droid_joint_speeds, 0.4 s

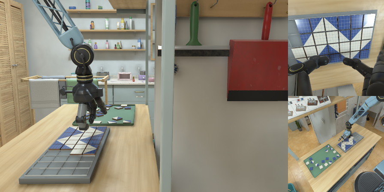R joints 12 51 19 101 -18 30 -73, 730 55 80, 0 10 -99, 2 99 10, 38, tips 0 -32 158, 30 125 157, 0 30 160, -30 124 157. Torso joints 665. Camera 1041 -839 364, -10 98 -18, 99 10 0

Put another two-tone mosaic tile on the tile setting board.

[-0.49, -0.02, -0.16, -0.06, 0.18, -0.03, 0.49, 0.75, 0.000, 0.000, 0.000, 0.000, 0.000, 0.000, 0.000, 0.000, 0.000, 0.000, 0.000, 0.000, 0.001]
